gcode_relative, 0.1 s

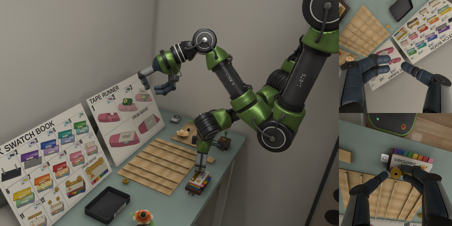R 381 96 881, -1 1 -100, -33 94 1, 31, tips 0 -25 145, 12 23 146, -12 23 146. L 536 260 1225, 42 3 -91, 64 70 32, 20, tips 0 19 129, 12 -18 131, -12 -18 131. Base. Camera 52 1158 1675, 37 -81 -46, -88 -46 9

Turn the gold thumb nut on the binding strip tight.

T1 G91 G1 X0.4 Y0.0 Z0.0 A-0.1 B-0.1 C12.0 S31.2
T2 G91 G1 X0.0 Y0.0 Z0.0 A0.0 B0.0 C0.0 S19.8
